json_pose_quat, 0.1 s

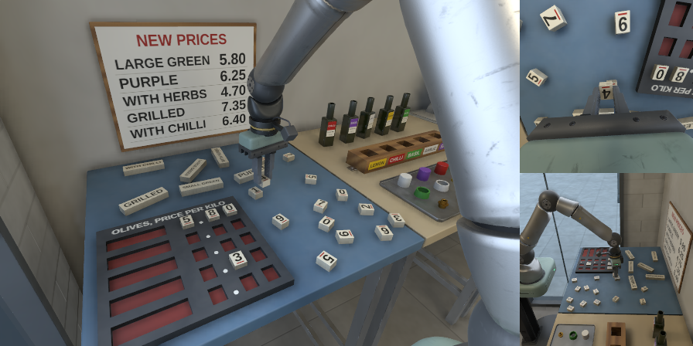R 565 -28 60, 0 0 -100, -18 98 0, 23. Base. Camera 53 264 413, 76 -42 -50, -47 -88 2
{"arm": {"position": [0.565, -0.028, 0.060], "rotation": [0.001, -0.092, 0.996, 0.000], "gripper": 0.023}, "base": [0.000, 0.000, 0.000]}

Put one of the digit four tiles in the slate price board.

{"arm": {"position": [0.531, 0.024, 0.060], "rotation": [0.001, -0.066, 0.998, 0.000], "gripper": 0.013}}
